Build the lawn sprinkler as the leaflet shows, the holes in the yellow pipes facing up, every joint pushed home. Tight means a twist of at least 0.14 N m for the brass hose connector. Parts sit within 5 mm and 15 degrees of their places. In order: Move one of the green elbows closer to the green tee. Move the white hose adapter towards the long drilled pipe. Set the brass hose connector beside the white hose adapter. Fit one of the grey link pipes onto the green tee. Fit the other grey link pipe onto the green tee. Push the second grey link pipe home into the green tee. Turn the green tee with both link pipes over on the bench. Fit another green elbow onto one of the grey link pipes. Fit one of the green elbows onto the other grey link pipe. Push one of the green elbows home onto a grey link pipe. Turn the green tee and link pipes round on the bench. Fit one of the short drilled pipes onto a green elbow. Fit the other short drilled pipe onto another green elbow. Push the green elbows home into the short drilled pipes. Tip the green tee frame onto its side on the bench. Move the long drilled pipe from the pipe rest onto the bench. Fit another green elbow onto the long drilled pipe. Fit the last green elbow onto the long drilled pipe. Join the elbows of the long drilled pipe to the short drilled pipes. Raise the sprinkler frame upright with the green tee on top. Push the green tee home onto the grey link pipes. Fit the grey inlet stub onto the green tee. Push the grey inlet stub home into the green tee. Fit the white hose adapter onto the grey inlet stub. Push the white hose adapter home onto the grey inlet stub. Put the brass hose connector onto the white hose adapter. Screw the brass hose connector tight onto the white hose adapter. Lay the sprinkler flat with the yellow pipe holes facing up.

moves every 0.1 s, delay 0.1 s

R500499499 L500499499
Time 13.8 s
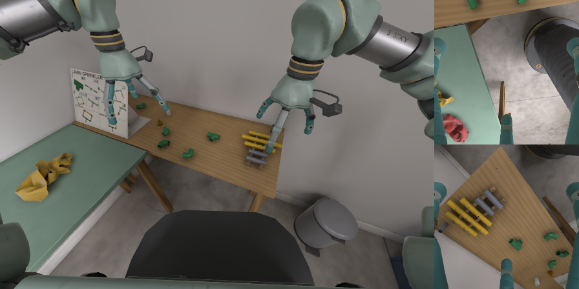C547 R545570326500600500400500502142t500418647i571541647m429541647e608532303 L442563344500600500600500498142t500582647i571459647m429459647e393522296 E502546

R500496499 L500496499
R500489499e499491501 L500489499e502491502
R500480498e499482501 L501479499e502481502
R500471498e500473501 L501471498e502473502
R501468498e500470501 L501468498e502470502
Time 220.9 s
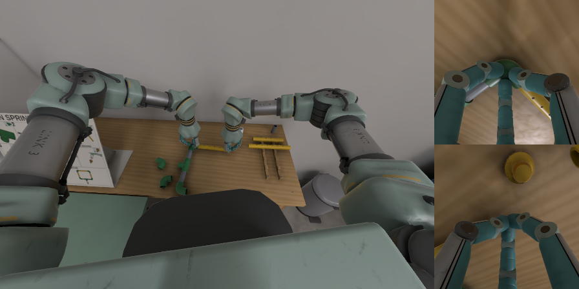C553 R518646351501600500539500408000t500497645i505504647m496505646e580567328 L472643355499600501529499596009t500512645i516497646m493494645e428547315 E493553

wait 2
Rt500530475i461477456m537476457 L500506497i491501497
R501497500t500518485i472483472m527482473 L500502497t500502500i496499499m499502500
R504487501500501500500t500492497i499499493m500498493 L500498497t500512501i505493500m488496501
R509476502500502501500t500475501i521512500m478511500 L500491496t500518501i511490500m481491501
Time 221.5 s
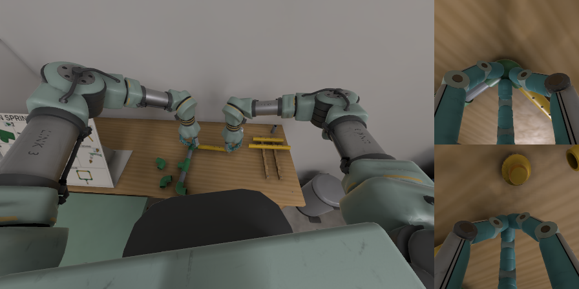C554 R519646351501600500539500408000t500495645i506503646m495504646e581567327 L471643355499600501529500596010t500513645i516497646m493494645e428547314 E493553

R523471506499506501500t500474502i523514502m476514502 L500480493500501499500t500516501i512489501m480490502
R539473509499510501500t500480503 L499469488500503499500i508493501m486493501
R552479513499513500500m490506501 L496470472500509500500t500503500m495497500
R559483515498515500500 L493476456500514500500i500498500
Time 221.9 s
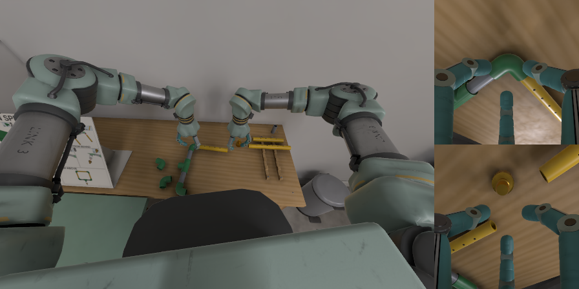C554 R526638353500600500533500406047t500468646i527516647m473516647e587562325 L471638352500600500531500595045t500531647i527486646m473485646e426543313 E493553

R561486516498515500500m499500500 L491485442500518500500i500499500e476474488
R562487517498515500500i500499500 L489490436500520500500
R562487517498515500500 L489493433499521500500
R562487517498516499500i499500500 L488494432499522500500e476489488
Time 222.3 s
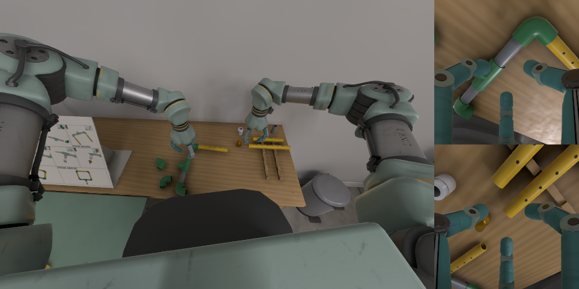C554 R547634359499600497515497401050t500467647i529516647m471517647e602558319 L468633333499600501551499586046t500531646i527484646m473484646e417533308 E493553

R561487516498516499500 L489494432499522500500e476496489
R558488515498515499500 L488494432499521500500
R546496512499511500500t500501500 L489494434499521500500
R532504508499508500500 L489495437499520500500e483500492
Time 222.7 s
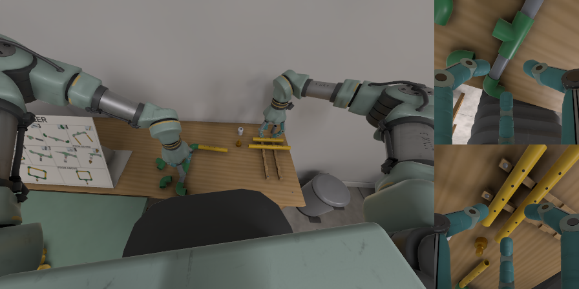C554 R566631365499600495499495400050t500467647i528517647m471517647e610556314 L465631313499600500569500572046t500531646i527484646m473484646e410531305 E493553

R517508504 L492502449499516500500e485512496
L494509464500511500500
R502501500 L496510480500506500500
hold
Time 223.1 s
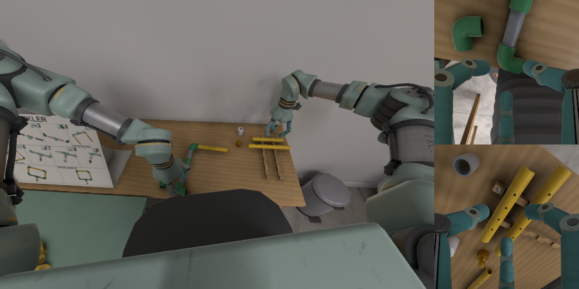C554 R570632366499600494495494400049t500468647i528517647m471517647e611557313 L464632300500600500579500562046t500531646i527484646m473484646e406533304 E493553

hold
hold
hold
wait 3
R498498498
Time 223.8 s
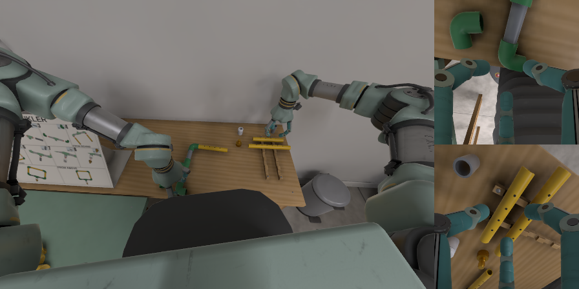C554 R570632366499600495495494400049t500468647i528517647m471517647e611557313 L463633299499600500580500560046t500531646i527484646m473484646e406535304 E493553

hold
hold
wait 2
R499510497501500499500 Lt500495500i496502500m503502500
R499521495
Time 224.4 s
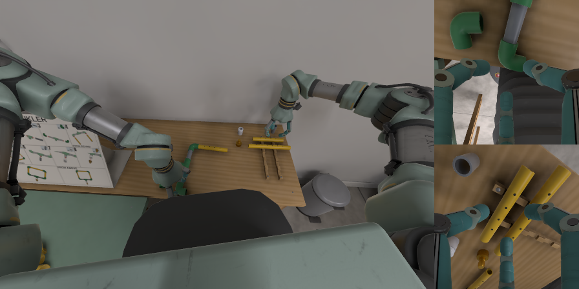C554 R570632366499600495495494400049t500468647i528517647m471517647e611557313 L463633299499600500580500560046t500531646i527484646m473484646e406535304 E493553

R499528494 Lt500495500i496502500m503502500
R499527495 L499500498t500495500i496502500m503502500
R499523497 L499506498t500495500i496502500m503502500
R499520497 L499512498500500499500t500495500i496503500m503502500
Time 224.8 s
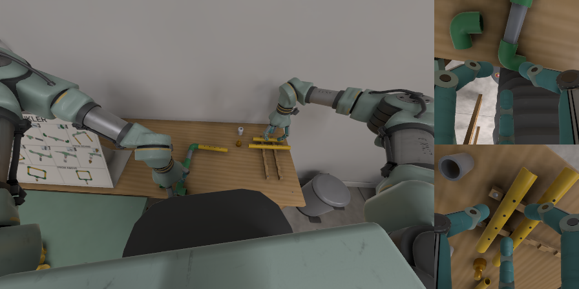C554 R570640365500600495495495400049t500468647i528517647m471517647e611561313 L463633299499600500580500560036t500525646i522487646m477486646e406535304 E493553

R499513498 L499517498t500495500i496503500m504502500
R499507498 L499518499t500495500i496503500e496523502
L499516499t500495500i496502500m504502500e495524501
L499514499t500495500i496502500m504502500e493523500
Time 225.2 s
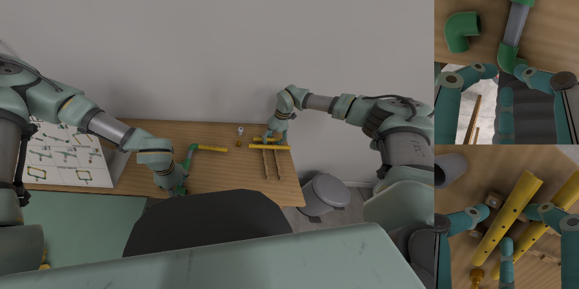C554 R570645364500600495495495400049t500468647i528517647m471517647e610564313 L463638299500600500580500560025t500518647i518490647m480489646e406539305 E493553

L499511499t500495500i496502500m504502500
L499510499t500495500i496502500m504502500
L500509498t500495500i496502500m504502500
L500509498t500495500i496503500m504502500
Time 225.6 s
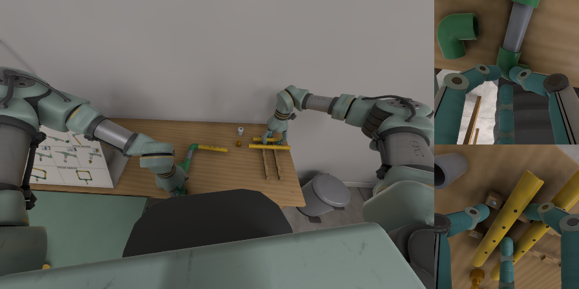C554 R570645364500600495495495400049t500468647i528517647m471517647e610565313 L463643299500600500580500560013t500511647i513493647m485491646e405546305 E493553

L500508498t500501500i496503500m504503500
L499510498t500502500i500501499m504503500
L498511498t500499500i498502499m500501500
Lt500494498i491506495m507505496
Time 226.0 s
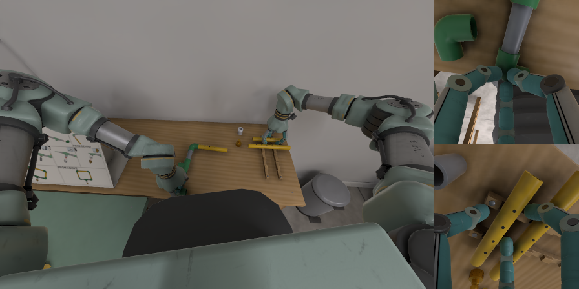C553 R570645365500600495495495400049t500468647i528517647m471517647e610565313 L463643300500600501580499560010t500509645i512492647m488492647e405547306 E493553

hold
hold
hold
Rt500510500i498499500m503498500
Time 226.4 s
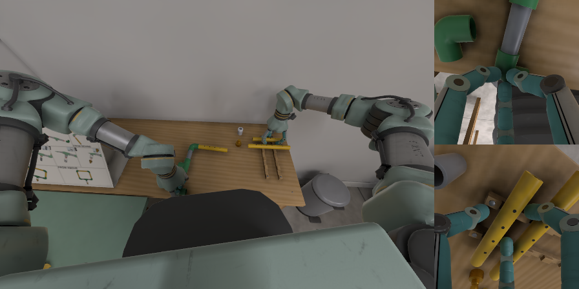C553 R570646365500600495495495400049t500468647i528517647m471517647e609565314 L463643300501600501580499560010t500508645i512491647m488491647e404547306 E493553

Rt500515502
Rt500516501m502499500
Rt500517498
Rt500520495i500499500
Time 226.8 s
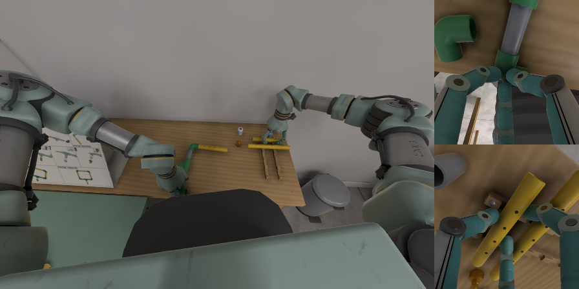C553 R570645365500600496495496400037t500483649i526517647m474516647e609565314 L463643300501600501580499560010t500508645i512491647m488491647e404547306 E493553

Rt500523493i500497499m500498500
Rt500525491i500494499m500495500
Rt500529484i499491498m500492499
Rt500533477i499487497m501488498
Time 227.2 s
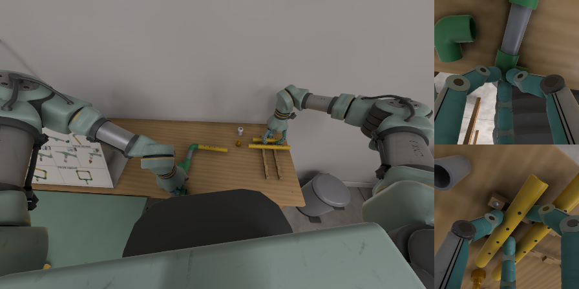C554 R570645365500600496495496400036t500488650i527519647m473519647e609565313 L463643300501600501580499560010t500508645i512491647m488491647e404546305 E493553

Rt500533476i498484496m501484497
hold
hold
Rt500508495i500490500m501492499
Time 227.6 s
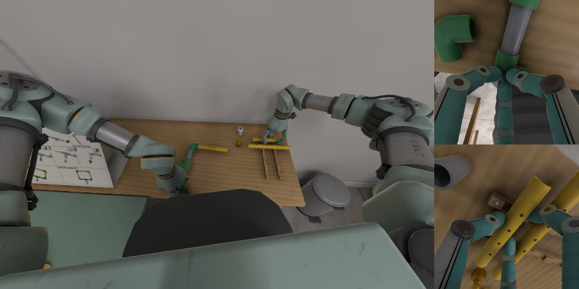C553 R570645365500600496495496400036t500490648i526521646m473520647e610564314 L463643300501600501580499560010t500508645i512491647m488491647e404547306 E493553

Rt500511492i500485500m502488498
Rt500516490i499481500m502484497
Rt500523486i499479498m503482496
R500498499t500530482i498479496m502480496
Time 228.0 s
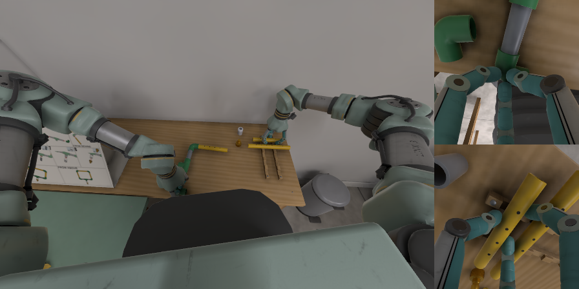C553 R570645365500600496495496400036t500485648i527515648m474517646e610565314 L463643300501600501580499560010t500508645i512491647m488491647e404547306 E493553

R499485498t500531481i497480494m502479496
R497471496
R486465487 L498510497
R474468476500501500500
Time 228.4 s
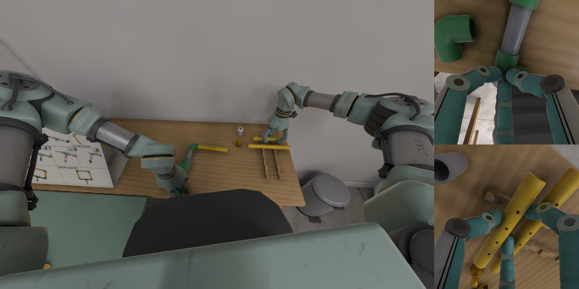C553 R569639364500600496495496400035t500485648i527515648m474517647e611561313 L463643300501600501580499560010t500508645i512491647m488491647e404546306 E493553

R460481462500501500500
R452492454500502500500
R447499449501502500500e492502506
R445503447501502500500e487507509
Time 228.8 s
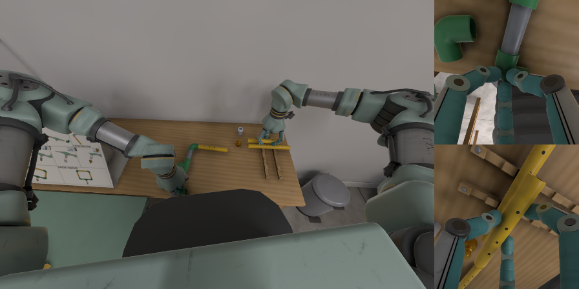C553 R558635353500600496494496400035t500485648i527515648m474517647e611560313 L463643300501600501580499560010t500508645i512491647m488491647e404547306 E493553

R445504447501502500500e482510512
R445504446e478513514
R445505446500502501500e474514516
R445504446500502501500
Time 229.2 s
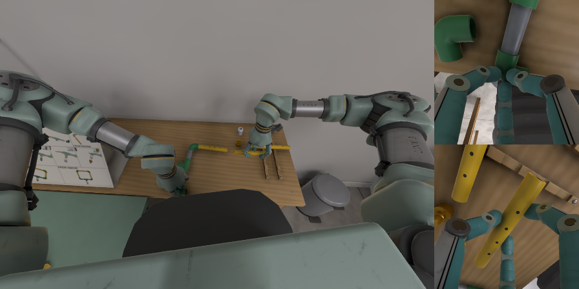C553 R541637337500600497492497400035t500485648i527515648m474517647e607562316 L463644300501600501580499560010t500508645i512491647m488491647e404547306 E493553

R445505446500502501500
R445504446501502501500
R445504447
R445504446501502501500
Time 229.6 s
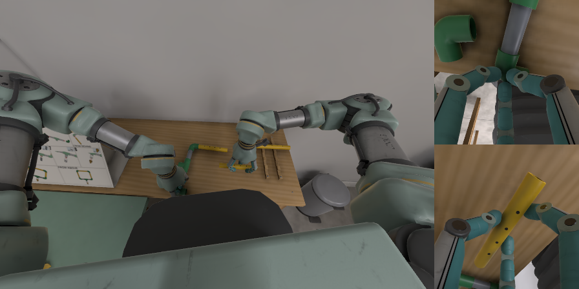C553 R525638320499600498490498401035t500485648i527515647m474517647e596567322 L463643300501600501580499560010t500508645i512491647m488491647e404547306 E493553

R445504447
R447505448500502500500
R453505455500502500500
R460506463
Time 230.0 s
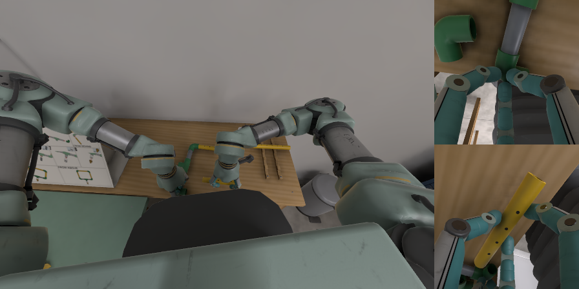C553 R506640302499600499488499401035t500485648i527515647m474517647e572576328 L464643300501600501580499560010t500508645i512491647m488491647e405547306 E493553

R470508476500501501500
R478512486
R483514494
R486515498
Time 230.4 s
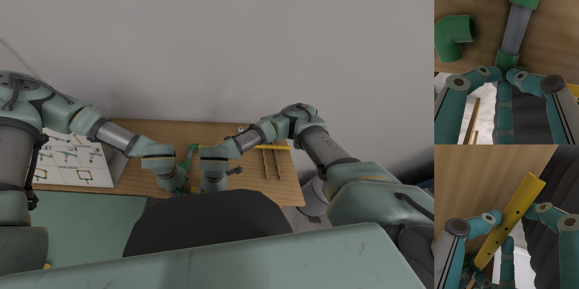C553 R498644296498600499487499401035t500485648i527515647m474517647e561580328 L464643300501600501580498560010t500508645i512491647m488491647e405547306 E493553

R491511500
hold
hold
hold
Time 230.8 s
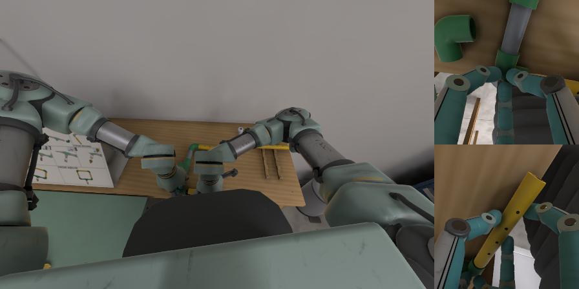C553 R496647296498600499487499401035t500485648i527515647m474516647e559582327 L464643300501600501580498560010t500508645i512491647m488491647e405547306 E493553

R500500500
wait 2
R497500499500501499500
R495500498500502498500
R493501497500502497500
R493501496500502497500
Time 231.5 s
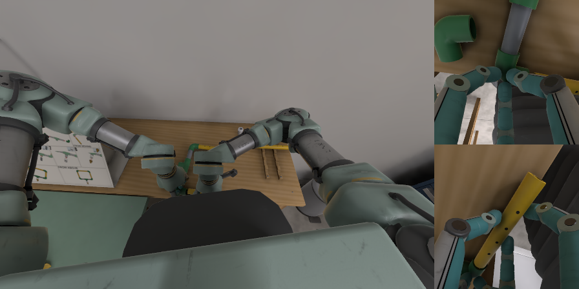C553 R495647296499600499486499401035t500485648i527515647m474516647e557583327 L464643300501600501580499560010t500508645i512491647m488491647e405547306 E493553

R495501497
hold
hold
hold
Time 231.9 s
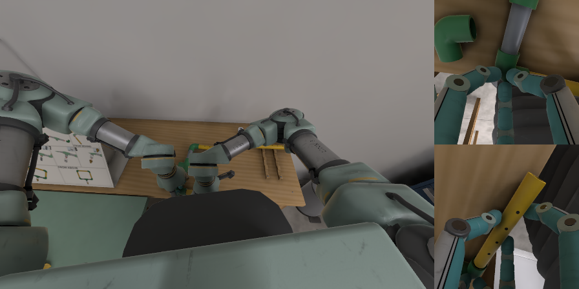C553 R494648295501600499485499401035t500485648i527515647m474516647e555583327 L464643300501600501580498560010t500508645i512491647m488491647e405547306 E493553

hold
hold
R500499500
R500500500
hold
hold
hold
R500499500
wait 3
R500500500500500502500
R499500500
R497500500
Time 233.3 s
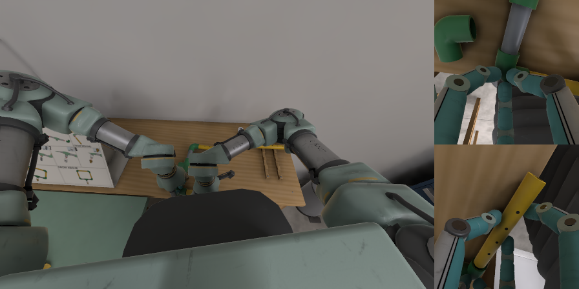C553 R494648295501600499485499401035t500485648i527515647m474516647e555583327 L464643300501600501580498560010t500508645i512491647m488491647e405547306 E493553

R495499500
R493499500
R492499500
R491499501
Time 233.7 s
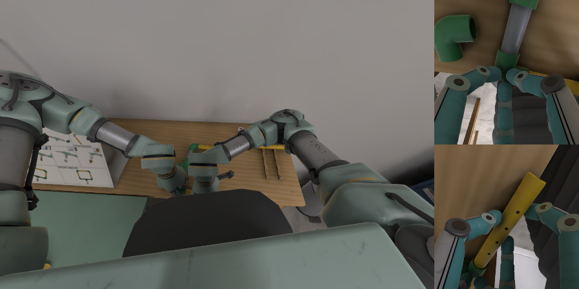C553 R493648295499600499485499401035t500485648i527515648m474516647e555584327 L464643300501600501580499560010t500508645i512491647m488491647e405547306 E493553

hold
R495499501500500500500
hold
Rt500515495i497500498m498498499
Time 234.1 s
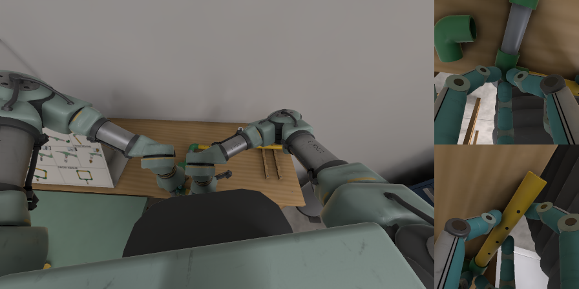C553 R491648295500600498484498401035t500485648i528515648m475516647e553584327 L463643300501600501580499560010t500508645i512491647m488491647e404547306 E493553

Rt500522491i496499497m497497499
Rt500525490i494498497m496494499
Rt500527486i493492496m496489499
R497499499t500529482i493484497m497482499
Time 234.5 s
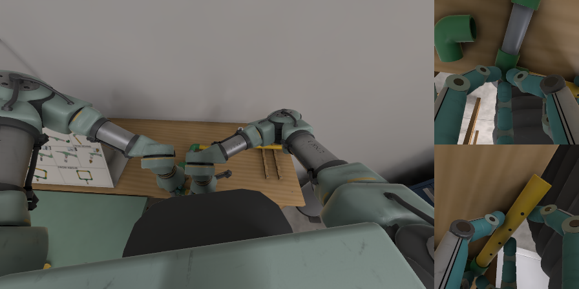C553 R491648296500600498484498401037t500490648i527522646m474521646e553584327 L463643300501600501580499560010t500508645i512491647m489490647e405547306 E493553

Rt500529478i493477495m500480498
hold
R495499500t500503497i500489500m501491499
R494499500t500505496i500483500m502486499
R492499501t500509494i499479499m502481498
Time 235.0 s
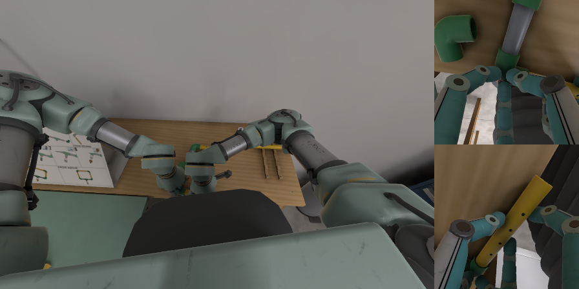C553 R491648295500600498484498401037t500488648i527521647m474520647e553584327 L463643300500600501580499560010t500508645i512491647m489490647e405547306 E493553

R491499502t500516490i495477497m501479497
R491499502t500524486i492477494m499480496
R490499503t500530483i489479492m496482496
R489499503
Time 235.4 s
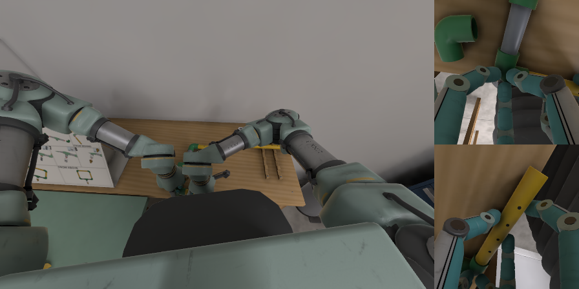C553 R490648295501600498484498401035t500484648i531514648m478515646e552584327 L463643300500600501580499560010t500508645i512490647m488490647e404547306 E493553

R488499503
R488499502
hold
R494499502
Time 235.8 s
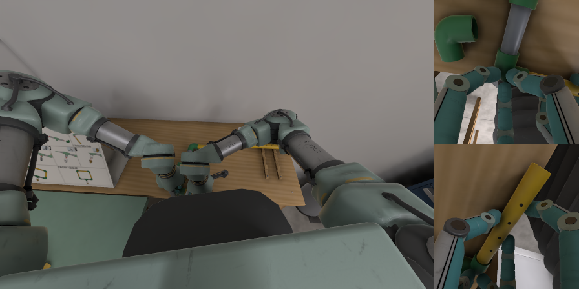C553 R488648296501600498484498401035t500484648i530514648m478516646e550584327 L463643300500600501579499561010t500508645i512490647m488490647e404547306 E493553

R498499501 L500510497499500500500
R501499501
R503499500
R504499500
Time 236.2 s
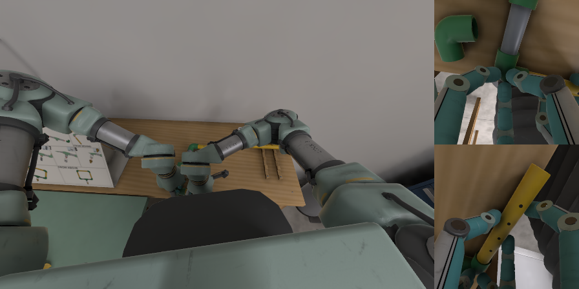C553 R489648296500600498484498401035t500485648i529514648m476516646e551584327 L463643300500600501579499561010t500508645i512490647m488490647e405546306 E493553

hold
hold
hold
Rt500520490i499500499m499499500 L499506497t500496499i492507496m506506497
Rt500505498i499500500m500499500 L499502497t500504500i499503498m499503498
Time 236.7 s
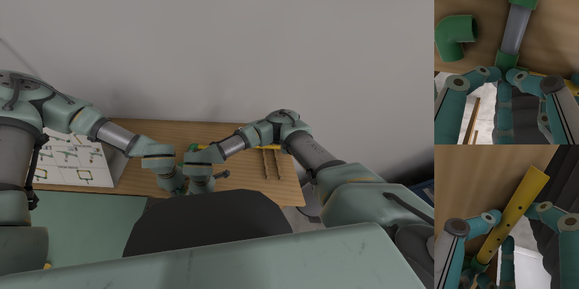C553 R490648296500600499485498401035t500485648i528515647m475516646e553584327 L464643300500600501579499561010t500508645i512490647m488490647e405547306 E493553

Rt500498500i501499500m499500500 L499497497t500516501i509497499m490497499
R501496498t500495501i502498500m498498500 L499491498t500522501i515494499m485494500
R503485497t500495500i504499500m496499500 L499479500t500522502i514493501
R505472497500501500500t500494499i505501500m495502500 L496467503t500514501
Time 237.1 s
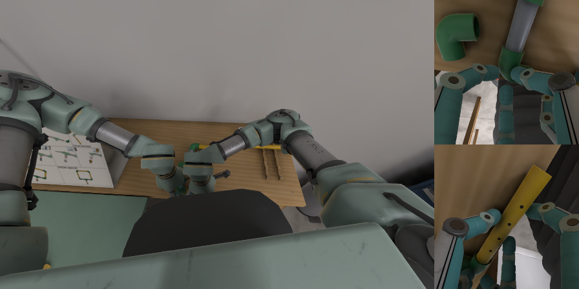C554 R490648295500600498484498401040t500482649i529517648m474518646e553583326 L463642299500600500579500561033t500525646i521488646m479487646e405545305 E493553

R503465500500507500500t500484498i507503499m492503500 L487460511t500504500
R499466506500514500500t500487498i503502499m495501500 L477458520t500499500
R493474512500520500500t500493499i499500499m499499500 L468459529e471461471
R488483516500523500500i495498500m503498500 L463460534
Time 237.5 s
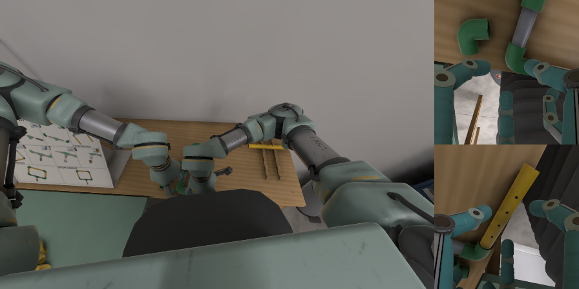C554 R491639295500600498479498402057t500469647i535519647m467520646e553579328 L460633302500600500580500561046t500532646i526485647m474485646e400537301 E493553

R486491518500524499500i494497500m505497500 L460461536e469474467
R485495518500525499500i495498500m504497500 L460462536m499500500e469484468
R485496518501525499500 L461463534e474488472
R485496518501525500500 L464465531e481488477
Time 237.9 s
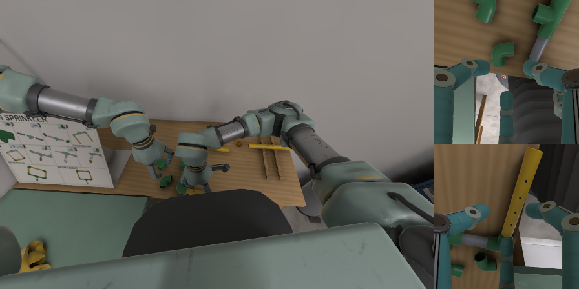C554 R487635301500600498455498411050t500468647i529517647m471517646e551578328 L448621313500600500579500561045t500531646i527485647m474485646e391527291 E493553

R486496519501525500500 L470470526
R486497519501525500500 L477476521
R486497519501526500500 L486484513
R486497518501526500500 L493491507
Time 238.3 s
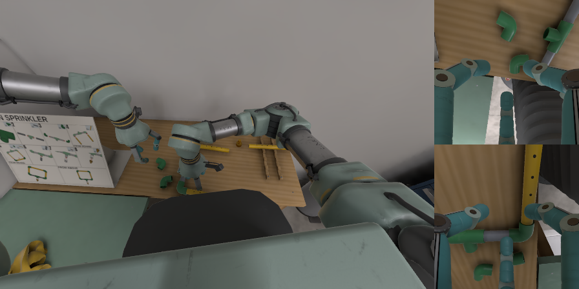C554 R481634308500600499430500428049t500468647i528516647m472516646e548579327 L437611323501600500579500561046t500531646i527485647m473485646e385523283 E493553

R485497519500526500500
R485497518500525500500e488499499
R485496519500525500500e489493501
R486496519501525500500
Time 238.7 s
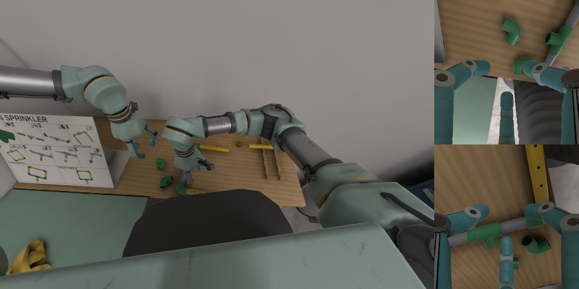C554 R476634314500600499413500450049t500468647i528516647m472516646e544579327 L435609324500600500579500561046t500531646i527485647m473485646e385523283 E493553

R486496519501525500500
R485496518501525500500
R485496518501525500500
R486496518501525501500
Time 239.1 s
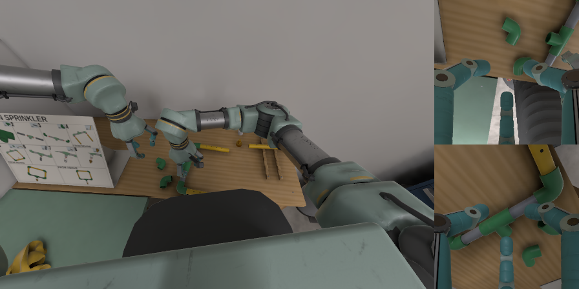C554 R472633319501600499404500472049t500468647i528516647m472516646e541578327 L435609324500600500579500561046t500531646i527485647m473485646e385523283 E493553

R486497518501525501500
R487498518501524500500
R489504515501520500500
R492509511500514500500
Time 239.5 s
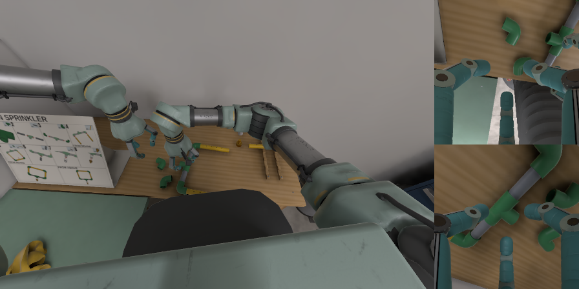C554 R467632325500600500400500499049t500468647i528516647m472516646e537578326 L435609324500600500579500561046t500531646i527485647m473485646e385523283 E493553

R496510505500509500500
R498506502
hold
hold
